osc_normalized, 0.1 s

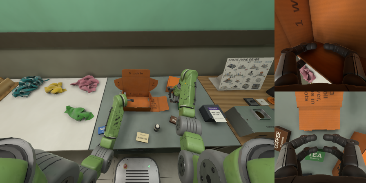R 559 -288 70, 0 14 -99, 100 0 0, 14, tips 18 -15 130, 18 15 131, -18 15 131, -18 -15 130. L 591 128 28, 62 10 -78, -79 9 -61, 15, tips 18 15 131, 18 -16 131, -18 -15 131, -18 15 130. Base. Head 0 50. Camera 108 -2 702, 65 0 -76, 0 -100 0

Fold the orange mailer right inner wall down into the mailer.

[-0.009, 0.003, -0.042, 0.035, 0.000, -0.007, 0.78, 0.000, 0.000, 0.000, 0.000, 0.000, 0.000, 0.000, 0.000, 0.000, 0.000, 0.000, 0.000, 0.000, 0.000, 0.000, 0.000, 0.000, 0.000, 0.77, 0.000, 0.000, 0.000, 0.000, 0.000, 0.000, 0.000, 0.000, 0.000, 0.000, 0.000, 0.000, 0.000, 0.000, 0.000, 0.000, 0.000]
